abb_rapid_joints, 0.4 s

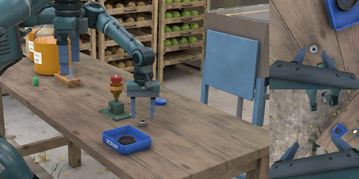R joints 114 51 -85 119 -65 102 -108, 353 -184 327, 1 0 -100, 0 100 0, 110. L joints 87 37 -108 84 89 -69 141, 513 205 42, 0 0 -100, -100 -6 0, 53. Torso joints 321. Base. Camera 606 -1254 622, -8 95 -32, 100 9 1
T_ROB_R: MoveAbsJ [113.9,50.5,-85.4,118.9,-65.3,102.0,-108.3], vmax, fine, tool0;
T_ROB_R: g_MoveTo 110.0;
T_ROB_L: MoveAbsJ [86.7,36.9,-108.3,84.1,89.4,-69.4,141.4], vmax, fine, tool0;
T_ROB_L: g_MoveTo 53.0;
Set_torso [320.9];
Set_base [0.0,0.0,0.0];

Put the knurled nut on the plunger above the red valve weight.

T_ROB_L: MoveAbsJ [86.0,36.6,-108.4,83.6,88.9,-68.8,141.4], vmax, fine, tool0;
T_ROB_L: g_MoveTo 44.0;
Set_base [-0.2,-0.1,0.0];
